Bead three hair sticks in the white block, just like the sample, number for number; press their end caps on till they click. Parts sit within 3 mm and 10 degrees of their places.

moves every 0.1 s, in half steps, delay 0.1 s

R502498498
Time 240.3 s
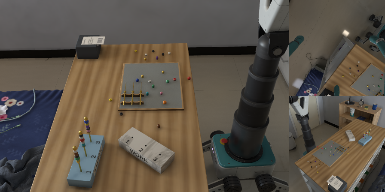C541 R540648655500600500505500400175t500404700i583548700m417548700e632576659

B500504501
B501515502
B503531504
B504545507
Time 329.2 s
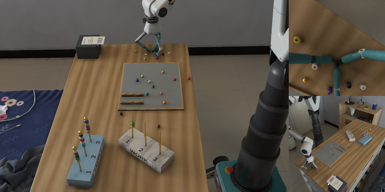C541 R503737600500600500600500501018t500484667i514508668m486508668e579611611

Rt500504501i495497500m504497500
Rt500505501m504497500
Rt500501501i499499500m501499500
Rt500501498i497498497m503498497
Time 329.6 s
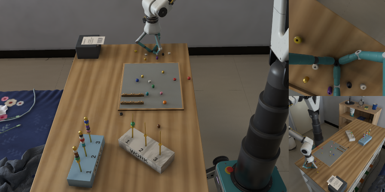C541 R503736600499600500600501501010t500488668i510506669m490506668e579611611

hold
R506500498
R504496498t500502500i498499499m502499499
R502484488
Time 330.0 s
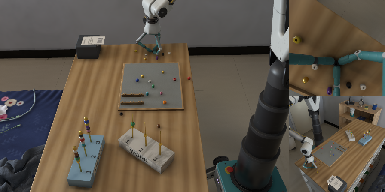C541 R504737600500600500600500501009t500487666i509505667m491505667e579611611

R500466470
R494452440
R492450408500502500500t500502499
R488454384500504500500
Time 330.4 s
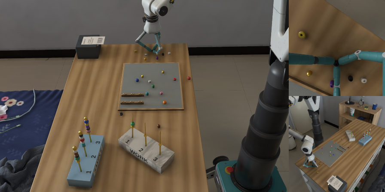C541 R503732594500600500600500501009t500488667i509505667m491505667e580609611

R487458370
R485460368500504500500
R487462368500504498500
R487462368500504498500
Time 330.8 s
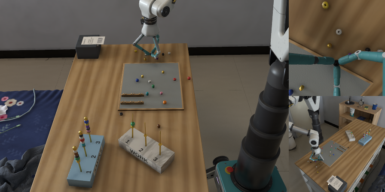C541 R501725572500600500600500498009t500488667i509505667m491505667e574612609

R485462368500504500500
R487462368500504500500e444520468
R487462368498504500500
R487460368498504500500
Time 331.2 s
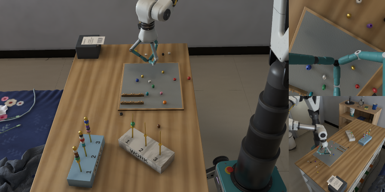C541 R498719550500600500600500496009t500488667i509505667m491505667e564616603

R487460370500504500500
R487460368500504500500
R487462368500504500500
R487462368500504500500
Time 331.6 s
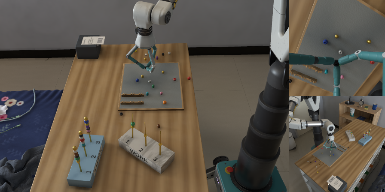C541 R495712527500600500600500493009t500488667i509505667m491505667e552621594

R487462368500504500500e428514428
R487462370500504500500t500503498m501498500
R485460370500504500500
R487462368500504500500
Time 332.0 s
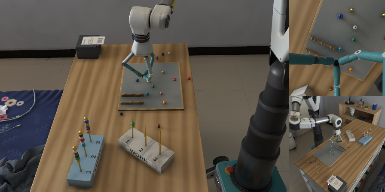C541 R493706505500600500600500491009t500488667i509505667m490505667e539624580

R487460368500504500500
R487462368500504500500
R487460368500504500500
R487462368500506500500t500500501i498499500m503500499
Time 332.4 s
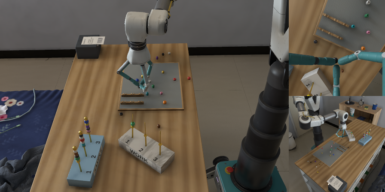C541 R490700482500600500599500488005t500490665i508505666m492504667e528625562

R487460370t500500501m503500499
R490468390t500502502i497498501m504499500
R496480432t500503501i497498501m503498501
Rt500504501i497498501m503498501
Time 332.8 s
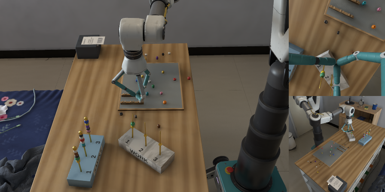C541 R488694461501600500599499486001t500491667i506503667m495503667e521624545

Rt500505500i496498500m503498500
Rt500502500i499500499m501500499
R502498498500500500500t500503498i495498497m505497497
Ri495497497
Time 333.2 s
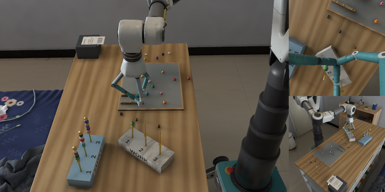C541 R487693460500600500599500486000t500494668i505503669m495503669e521624545

hold
Rt500499499i499500498m501500498
Rt500493500i505504499m494504499
Rt500489500i510507499m490506499
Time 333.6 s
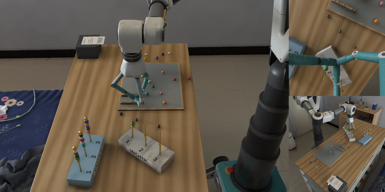C541 R487693459501600500599499486000t500493667i506502668m495503668e521624545

Rt500490500i510506500m490506500
hold
Rt500498500
hold
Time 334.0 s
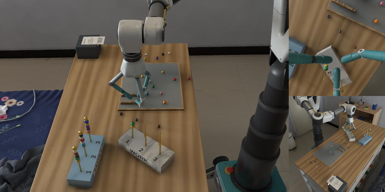C541 R487693459500600500599500486024t500482667i516509667m484509667e521624545

R502500500
R502504506
R500516516
R500542526
R498572534500502500500
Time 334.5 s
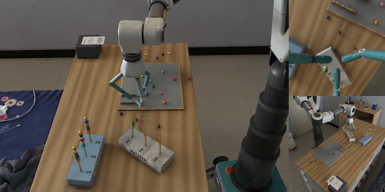C541 R487696462501600500599499486024t500482667i516509667m484509667e522625546

R496598540
R496610542
R496608542
R498600538500502502500
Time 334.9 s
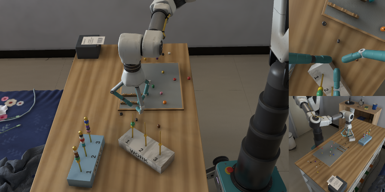C541 R486714469501600500599499485024t500482667i516509667m484509667e526633551

R498584532
R500566522
R500552514
R502544508
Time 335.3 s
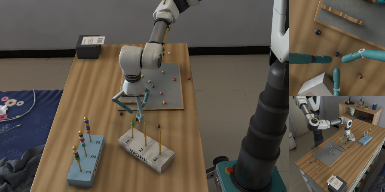C541 R486728474501600500599499484024t500482667i516509667m484509667e530638552

R500528504
hold
hold
hold
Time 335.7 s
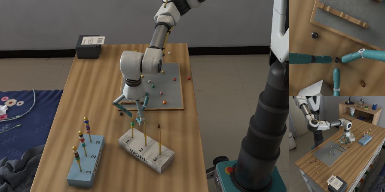C541 R485731474500600500599500484024t500482667i516509667m484509667e530640552

R504498498500494500500
R502496498500488500500
R502496498500484500500
R502496498500482500500
R502498498500480500500
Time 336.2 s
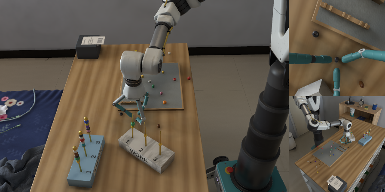C541 R486731474500600500600500491024t500482667i516509667m484509667e530639552

R502498498500480500500
R502496498500482500500
R502496498500482500500
R502496498500482500500
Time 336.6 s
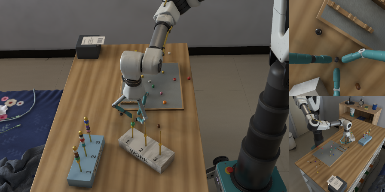C541 R486731474501600500600499503024t500482667i516509667m484509667e530638552

R502496498500480500500
R502496498500480500500
R502496498500482502500
R502498498502482502500
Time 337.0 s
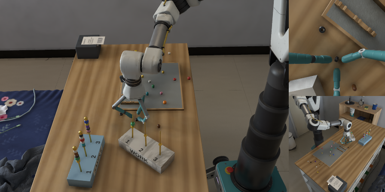C541 R486731474501600500599499514024t500482667i516509667m484509667e529637552

R502498500502484500500
hold
hold
hold
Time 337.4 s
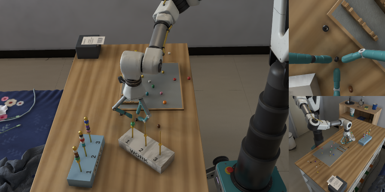C541 R486731474501600501597499523024t500482667i516509667m484509667e529637552

R502504498
R502512496
R502518496
R502520496
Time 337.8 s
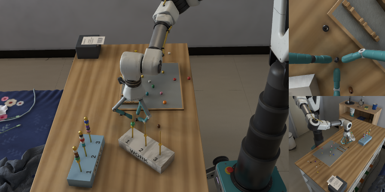C541 R486733474501600501597499522024t500482667i516509667m484509667e529638551

R504516498
R506512498
R508504500
R508500500
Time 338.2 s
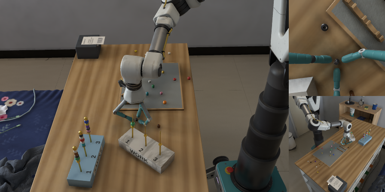C541 R486735474501600501597499523024t500482667i516509667m484509667e529639551

R510498502
R510498502
R510498500
R510498500
